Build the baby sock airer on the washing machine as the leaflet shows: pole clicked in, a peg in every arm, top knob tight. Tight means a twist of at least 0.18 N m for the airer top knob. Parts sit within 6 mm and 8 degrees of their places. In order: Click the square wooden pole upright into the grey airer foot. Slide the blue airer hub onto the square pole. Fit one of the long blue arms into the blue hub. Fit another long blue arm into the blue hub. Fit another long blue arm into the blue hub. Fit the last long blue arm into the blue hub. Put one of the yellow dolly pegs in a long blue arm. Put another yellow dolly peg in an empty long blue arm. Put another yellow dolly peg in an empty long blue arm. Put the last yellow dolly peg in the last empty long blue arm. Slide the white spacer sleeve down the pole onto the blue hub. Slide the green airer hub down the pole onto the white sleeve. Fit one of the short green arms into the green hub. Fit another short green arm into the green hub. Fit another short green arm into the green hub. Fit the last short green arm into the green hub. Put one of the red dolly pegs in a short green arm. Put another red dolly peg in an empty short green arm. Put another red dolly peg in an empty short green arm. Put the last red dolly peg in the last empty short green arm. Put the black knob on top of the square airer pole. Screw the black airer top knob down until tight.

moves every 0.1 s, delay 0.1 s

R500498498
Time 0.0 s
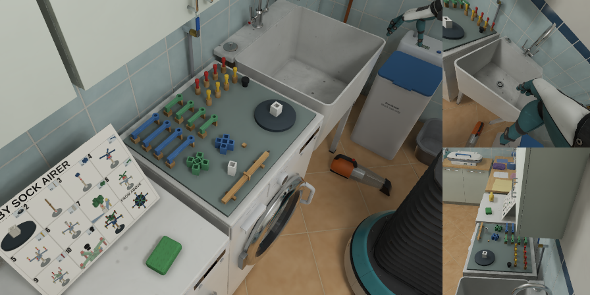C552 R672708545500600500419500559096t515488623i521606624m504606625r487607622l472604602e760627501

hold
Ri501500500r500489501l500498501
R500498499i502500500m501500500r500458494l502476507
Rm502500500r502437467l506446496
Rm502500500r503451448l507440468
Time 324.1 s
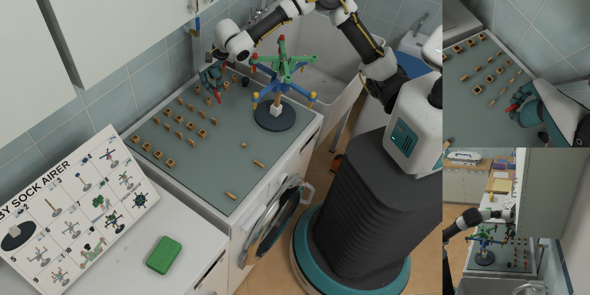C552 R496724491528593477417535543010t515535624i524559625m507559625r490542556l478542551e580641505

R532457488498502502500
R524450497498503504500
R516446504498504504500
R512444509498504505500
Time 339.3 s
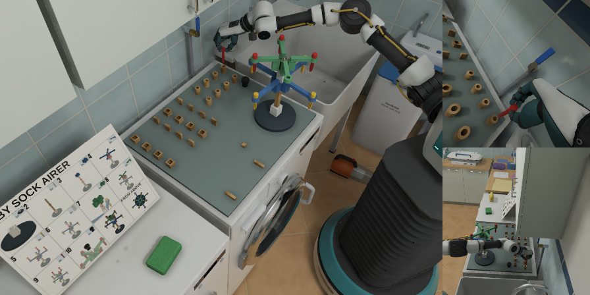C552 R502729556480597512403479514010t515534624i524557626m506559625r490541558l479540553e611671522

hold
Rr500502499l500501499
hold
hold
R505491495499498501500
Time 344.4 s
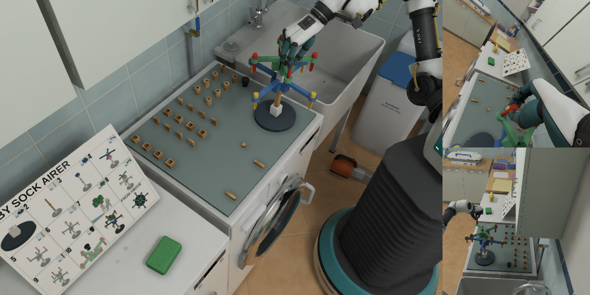C552 R552676468481598494417481448010t515534624i524557626m506559625r490543555l478541551e650644525

R501517498501500499500
R501513498
R501509498
R501506498
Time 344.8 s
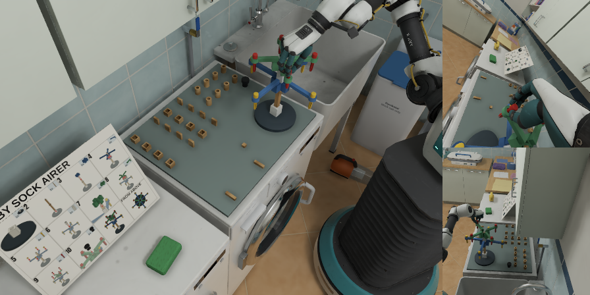C552 R552684468482598494417482448010t515534624i524557626m506559625r490543555l478541551e643657532

R500503499
hold
hold
hold
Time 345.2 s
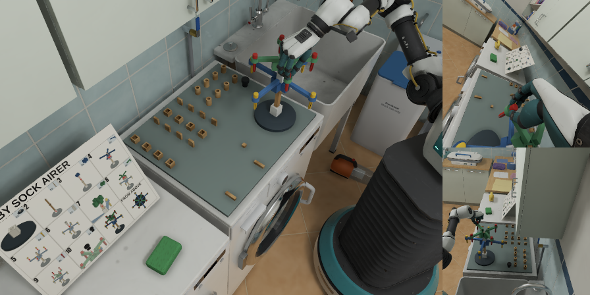C552 R552686468482598494417482448010t515534624i524557626m506559625r490543555l478541551e641662534

R501497499t500505499i499496499m500498500
Rt501500500i500500501m500499500
R501496499t500498500i500502500m500502500
R501495498t500496499i500504499m500504499
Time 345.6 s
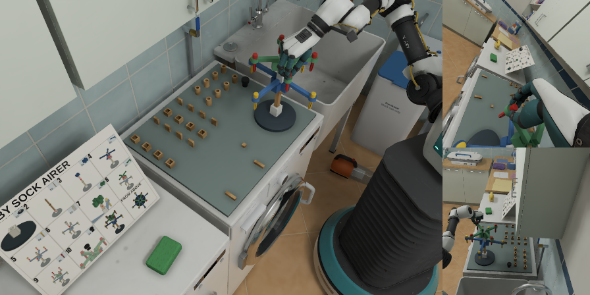C552 R552686468482598495417482448011t515533624i524558626m506559625r490543555l478541551e641662534

R501491498t500490500i501513499m500511500r500499502l500499501
R499486500500500501500t500482500i500519499m500519500r500496504l501498505
R491481508501500502500t500486501i500516500r500499505l500499504
R481480518502500504500t500492500m500508500r500499503l500499503
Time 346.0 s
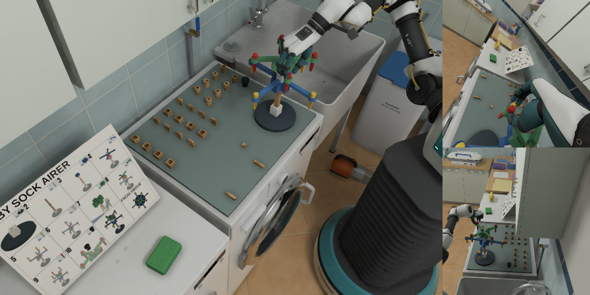C552 R552683468482598495417482448034t515522624i524571625m506571625r490541558l478540552e644656532

R471484527503500505500r500501504l501499504
R465491534503500505500l501499504
R462498538503500505500r500501503
R464503539503501505500r500500502
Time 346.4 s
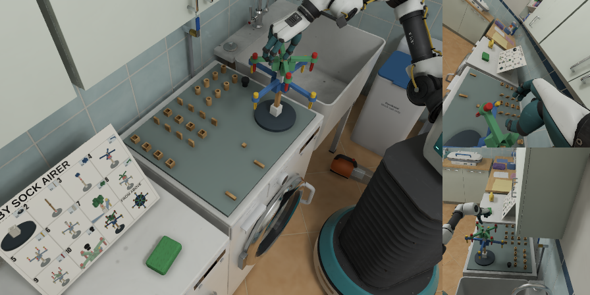C552 R541677478476597498418479447050t515514624i524579626m506579625r490541563l479539558e643650528

R468509541504500504500l500500501
R474515542504500503500r500499501
R482523542504499500500r500499501
R489529542503498497500r500499501
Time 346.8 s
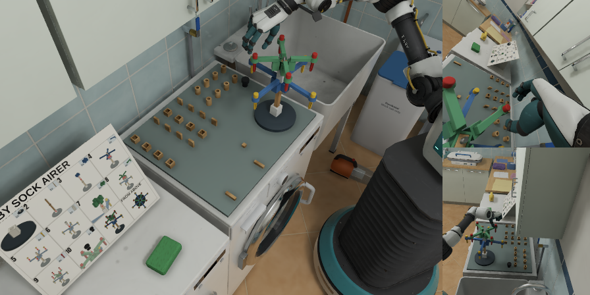C552 R527682495472596502419477446050t515514624i524579626m506579625r490541565l478539559e636656529

R494533541503497496500
R497537538502496495500
R499540535501496494500
R500542533500497493500
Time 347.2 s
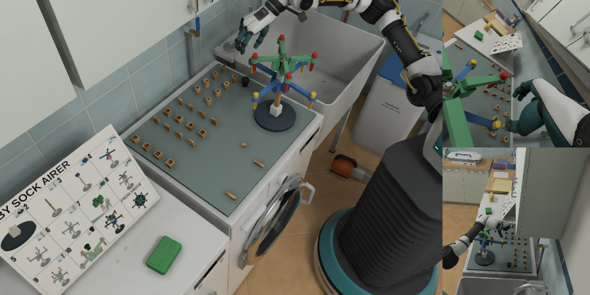C552 R523695512476597504420483442050t515514624i524579626m506579625r490540566l478539560e631670534

R502543532498498493500
R504542532497498492500
R506544531497500492500
R505543527499502493500
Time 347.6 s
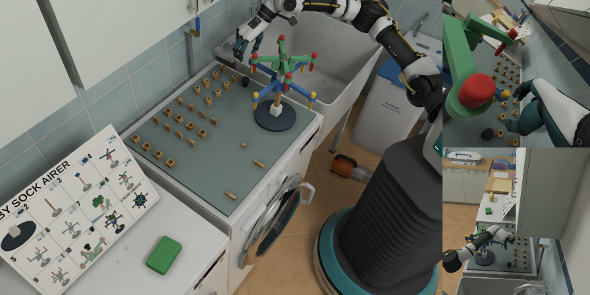C552 R523714526487599500421489439050t515514624i524579626m506579625r490540566l478539560e627676534

R505545518500503493500
R503542512502504493500
R502533504502503494500
R501522501502502496500
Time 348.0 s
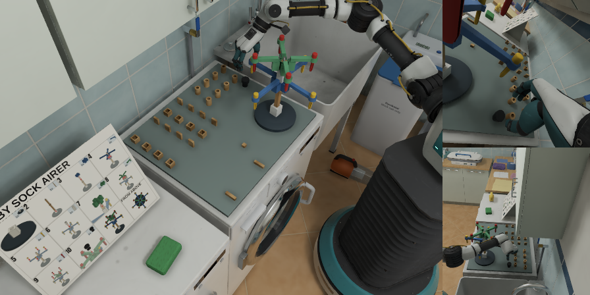C552 R524733535497600500419497442050t515514624i524579626m506579625r490540566l478539560e620674530

R502510499
R503502499500501500500
hold
R504498498
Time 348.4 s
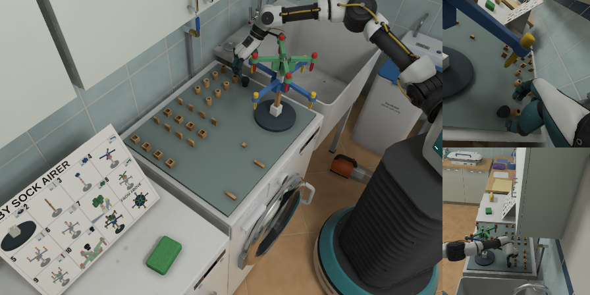C552 R524739535500600501417501444050t515514624i524579626m506579625r490540566l478539560e616672526

hold
hold
hold
hold
R504507499
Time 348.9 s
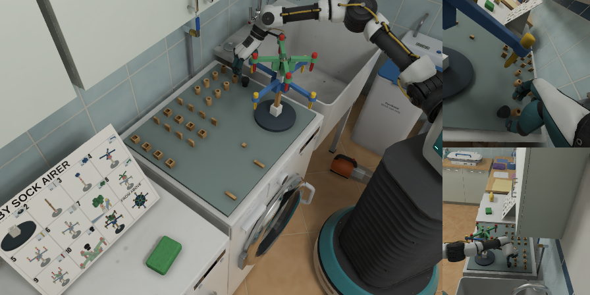C552 R524739535500600501417501444050t515514624i524579626m506579625r490540566l478539560e616672526

R504517499
R504522499
R504520499
R504516499
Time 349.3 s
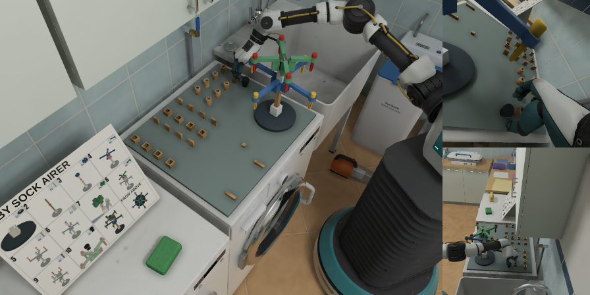C552 R524745535500600501417501444050t515514624i524579626m506579625r490540566l478539560e615673526

R504512499
R503506498
hold
hold
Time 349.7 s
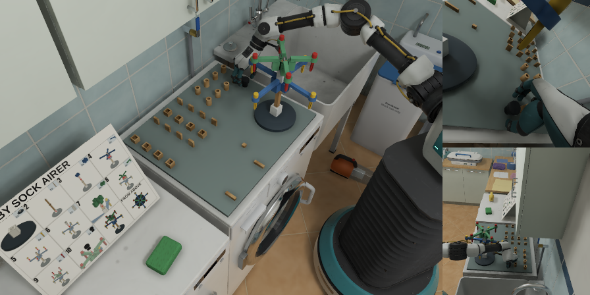C552 R524751535500600501417501444050t515514624i524579626m506579625r490540566l478539560e612674524

R504497499
hold
Rt500505500i500495500m500495500
hold
Rt500505500i500495500m500495500
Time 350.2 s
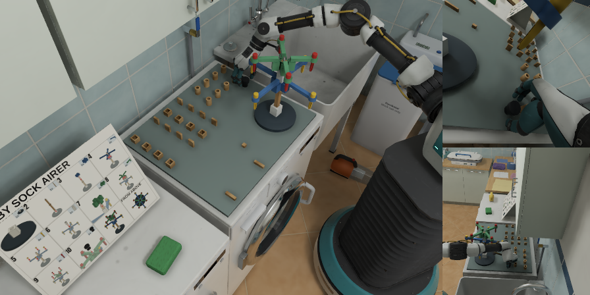C552 R524752535500600501417501444045t515517624i524577626m506576625r490540566l478539560e612674524

Rt500504500i500494500m500495500
Rt500504500i500494500m500495500
Rt500504500i500494500m500495500
Rt500504500i500494500m500495500
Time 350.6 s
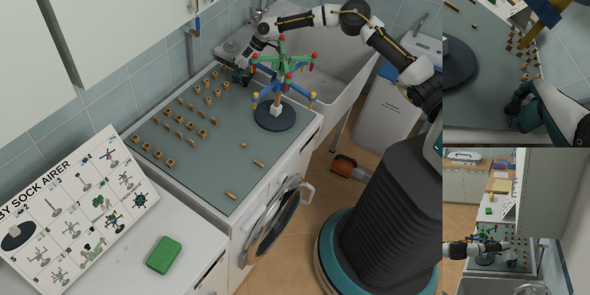C552 R524752535500600501417501444033t515522624i524569626m506570625r490540566l478539560e612674524

Rt500504500i500494500m500495500
Rt500499500i500499500m500495500
Rt500504499i499497499m500499499
Rt501509498i499496499m500499499r500500498l500501498
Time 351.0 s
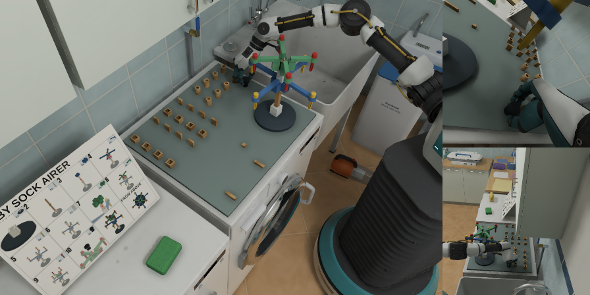C552 R524751535500600501417501444029t515522625i524566626m506566626r490540566l478539560e612674524

Rt501511498i499496499m500499499r500500497l501500497
R504494498t501509498m500497499r500500497l501501497
R504489498t501509499i499494499m500496499r500500497l501501497
R504480498r500500497
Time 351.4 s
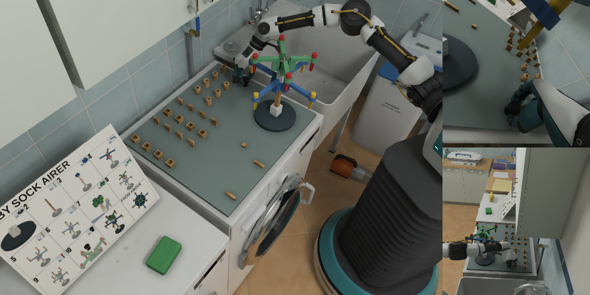C552 R524751535500600501417501444027t515524624i524566626m506567625r490540563l479540556e613674525

R504472498t501509498i499494498r500500497l500500498
R503464498499500502500t501510498r500500497l500500498
R501457498497501505500l500500498
R498451496495501507500r500501498l500501498
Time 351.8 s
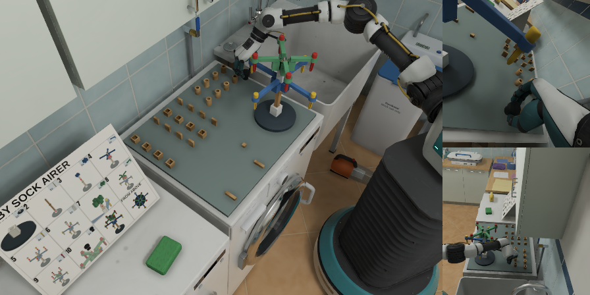C552 R524740535498600500417499444027t515524624i524566625m506566625r490540559l479540553e617673527

R495447492493501509500l500501498
R492446486493501511500t501511498i499494499r499501498
R491448480494502512500r499501499l500501499
R490454472495502512500i499493498m500495498
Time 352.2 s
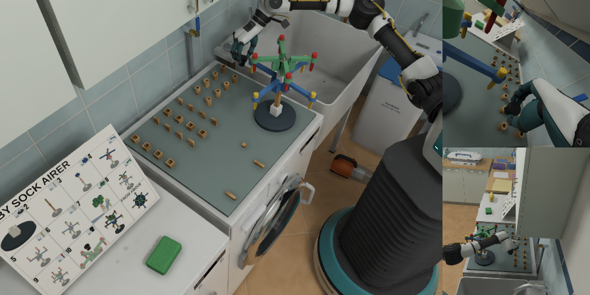C552 R519719531485599491417483446027t515524624i524566626m506566625r490541557l478541551e622671529

R488463463496501511500t501512497r500502499
R491469456498499509500
R498471452501498506500
R509467457503496502500
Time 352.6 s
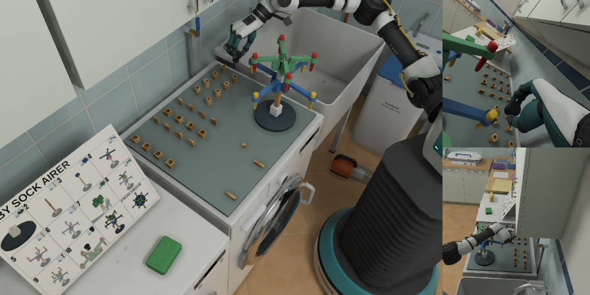C552 R514705516472595487420470447027t515524624i524566625m506566625r490543556l478542551e625667530

R519461470504496497500
R526457489504497493500
R530457507504498490500
R532459520504498489500
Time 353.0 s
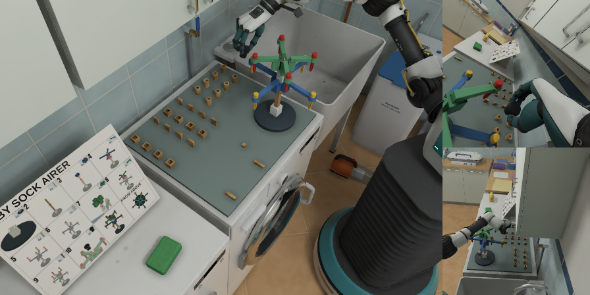C552 R521690507478597492421478442027t515524624i524566625m506566625r490543556l478542551e629656527

R533462526503498489500
R536464526503498490500
R538469524504498490500
R536474520504498491500
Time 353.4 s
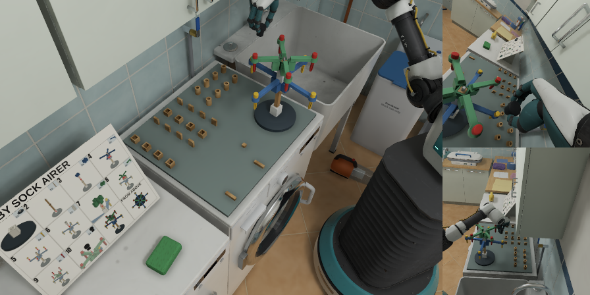C552 R535675517492600497421491440027t515524624i524566625m506566625r490543556l478542551e632648522

R528482514502498493500
R518489507501499496500
R509495503
R503498500501500499500
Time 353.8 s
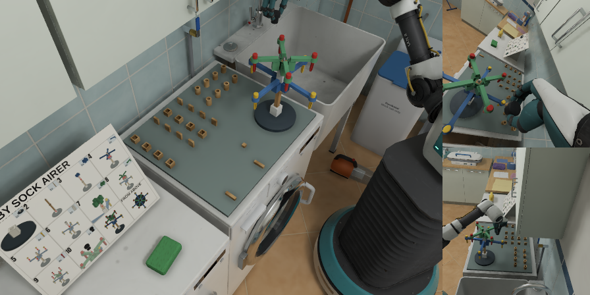C552 R544669523499600499421499438027t515524624i524566625m506566625r490543556l478542551e635645521

hold
hold
hold
hold
R503498500
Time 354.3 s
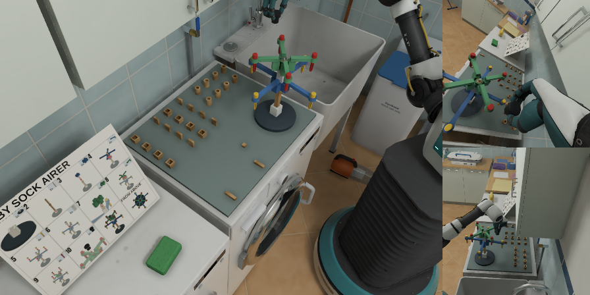C552 R544669523500600500421500438027t515524624i524566625m506566625r490543556l478542551e635644521

hold
hold
R502499499
hold
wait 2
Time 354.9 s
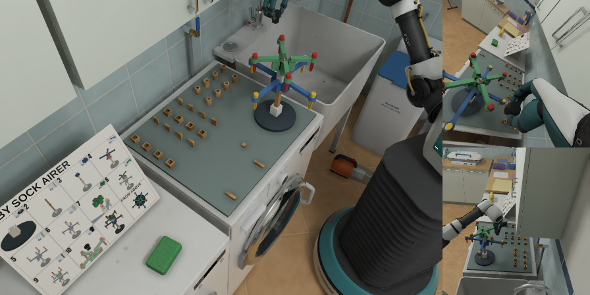C552 R545669523500600500421500438027t515524624i524566625m506566625r490543556l478542551e635645521

B503504497
B508510492
B514516486
B520523481
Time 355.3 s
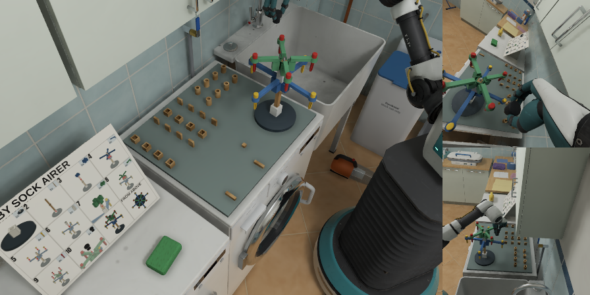C552 R546669523500600500420500439027t515524624i524566625m506566625r490543556l478542551e636645519

B525529477
B530535472
B535540467
B539544463
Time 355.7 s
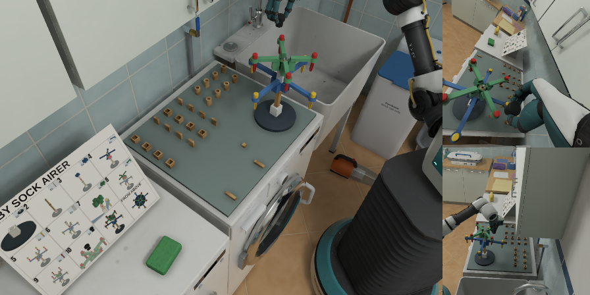C552 R548669516500600500416500446027t515524624i524566625m506566625r490543556l478542551e637645508

B541546461
B544549459
B545551457
B546551457
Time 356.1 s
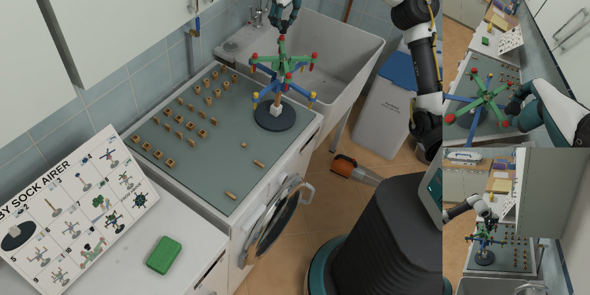C552 R550669507500600500410500456027t515524624i524566625m506566625r490543556l478542551e637645488

B547551457
B545550458
B543548459
B541546461
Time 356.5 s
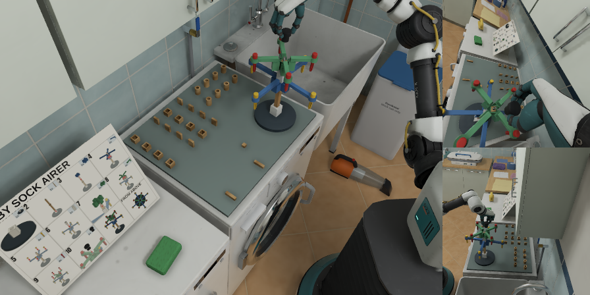C552 R550669496500600500405500468027t515524624i524566625m506566625r490543556l478542551e635645466

B537542465
B534539468
B529533472
B524528477
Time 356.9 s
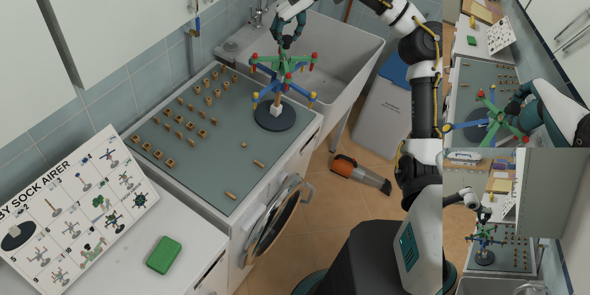C552 R550669488500600500402500479027t515524624i524566625m506566625r490543556l478542551e631645449

B519522482
B513515487
B507508493
hold
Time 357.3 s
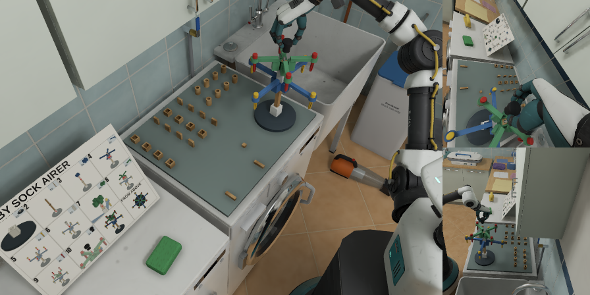C552 R550669484500600500401500483027t515524624i524566625m506566625r490543556l478542551e628645440

hold
hold
hold
hold
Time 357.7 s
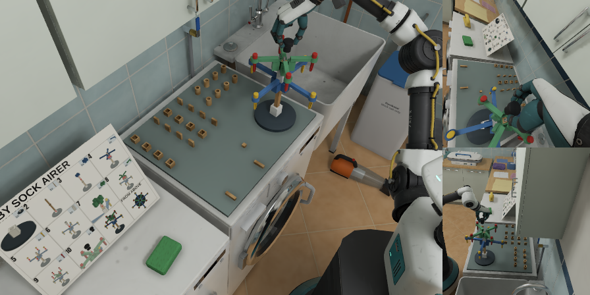C552 R550669485500600500401500484027t515524624i524566625m506566625r490543556l478542551e628645439

R500502501500498499500
R501507506500495499500
R501514512500492499500
R502518514500491499500
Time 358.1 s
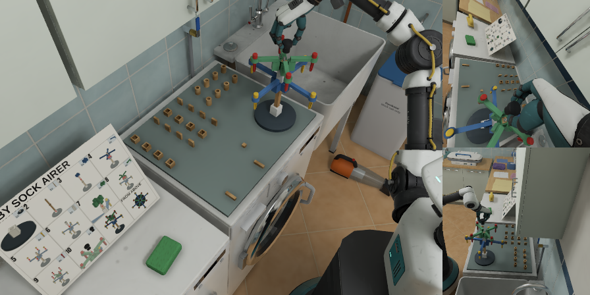C552 R550671486501600500402501479027t515524624i524566625m506566625r490543556l478542551e626645439

R502517511500492499500
R502513507501494500500
R502506502
hold
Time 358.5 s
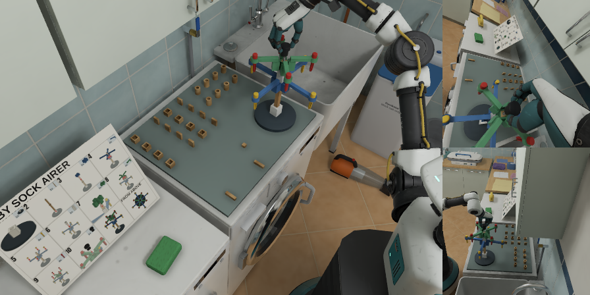C552 R550678491502600500405502469027t515524624i524566625m506566625r490543556l478542551e620647441

R502498498500499500500t500512497
hold
Ri500494499
hold
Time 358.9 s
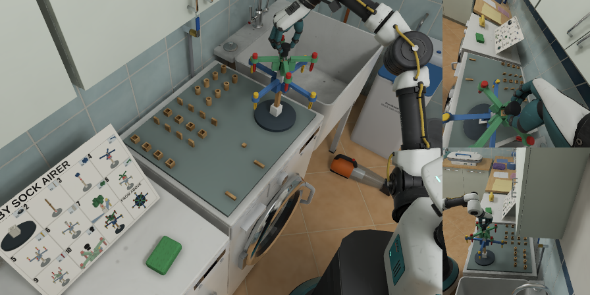C552 R550678491502600500405502468027t514524624i524566625m506566625r490543556l478542551e619647441

R502499498
R503501498
R503503498499500499500
R502504498
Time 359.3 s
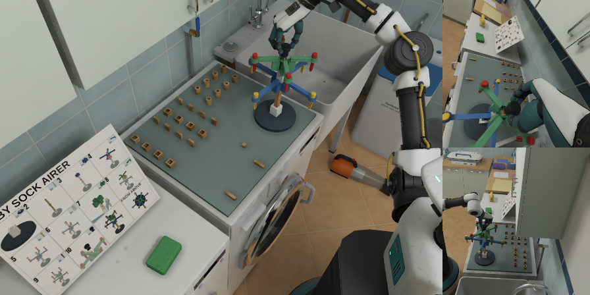C552 R551679491502600500405502468027t514524624i525566626m507566625r490543556l478542551e619648441

R501505498t502512497m499494498
R501506498
R502506498
R502506498
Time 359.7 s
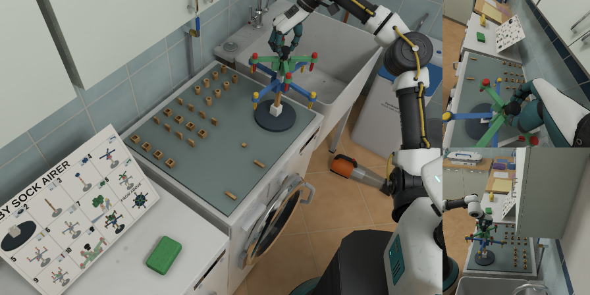C552 R551682492503600499405503468027t515525624i525566626m506566625r490543556l478542551e620649442

R501504498
hold
hold
R501500498500504500500
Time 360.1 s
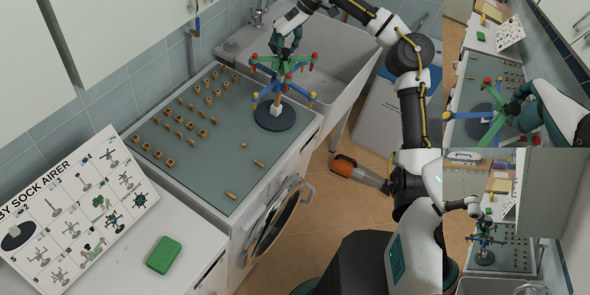C552 R551683492503600499405502468026t515524624i525565626m506565625r490543556l478542551e622650443

R501500498500507500500
R501500498500511500500
R501500498500515500500
R501500498500516500500t503512498m500496499
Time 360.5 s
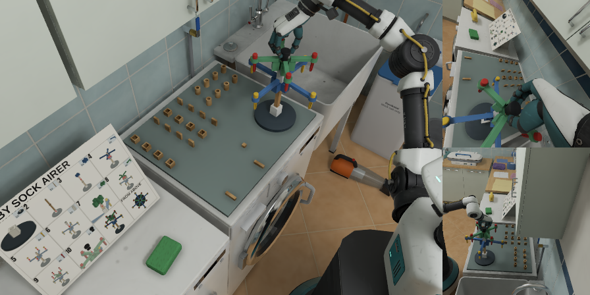C552 R551683492503600499402502479026t514524624i525565626m506565625r490543556l478542551e626652444

R501500498500516500500
R500500499500517499500
R500500498500517499500
R501500498501517500500
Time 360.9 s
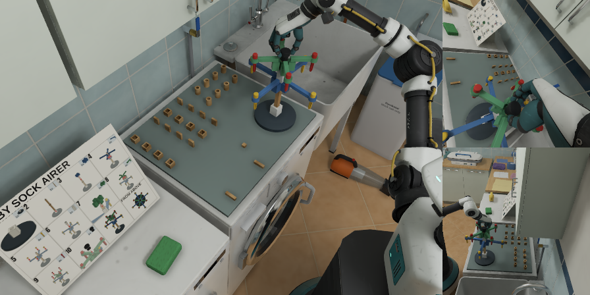C552 R551683492503600498400503502026t514524624i525565626m506566625r490543556l478542551e633659447

R501500498501516500500
R500500499500513500500
R500500498500510500500
hold
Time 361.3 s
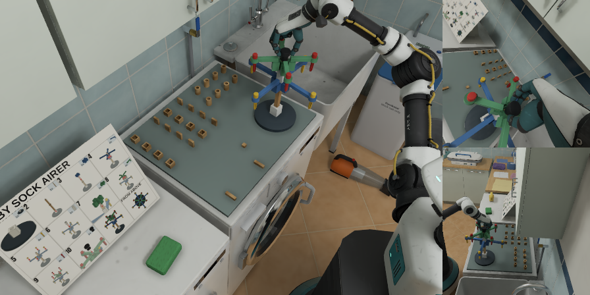C552 R551683492502600498402502522026t514524624i525565626m506566625r490543556l478542551e636668451

hold
hold
R500500498500499499500t503509498i499496499m500497499
R500500498500496499500t501503500i499498500m500499500
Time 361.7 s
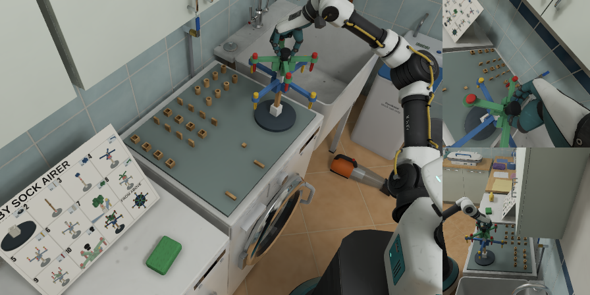C552 R551683492502600499403502525026t514524624i525565626m506566625r490543556l478542551e636670451

R501500498499491500500t500499500i500501500m500501500
R501500499499486500500t500497500i500503500m500503500
R501500499499478500500t500495500i500505500m500505500
R501499499500470500500t500493500i500510499m500508500r500498504l501498502
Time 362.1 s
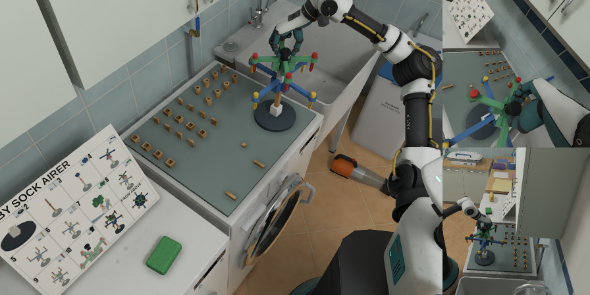C552 R551684492503600498401503510032t514522624i525568626m506568625r490543556l478542551e635666450

R501497498500466501500t501498500i499507499m501506500r500499503l501497503
R500497498499467501500r500498507l500499504
R500497498499469501500i499500500l500499503
R499498497500474502500r500500504
